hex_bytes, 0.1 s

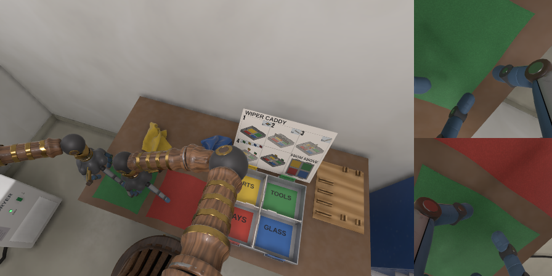R -301 1036 306, 0 100 0, -53 0 -85, 45, tips 0 -33 179, 146 0 157, 0 32 179, -144 0 160. L -506 1026 374, -1 100 -1, -53 -1 -85, 45, tips 0 32 179, 144 0 159, 0 -32 179, -146 0 158. Base. Camera 1090, 0 88 48, 100 0 0

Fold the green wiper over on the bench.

7FB80083E800800800C4B800800800800800800800800800800800800817801865800800800C5A800800800800800800800800800800800800800800800
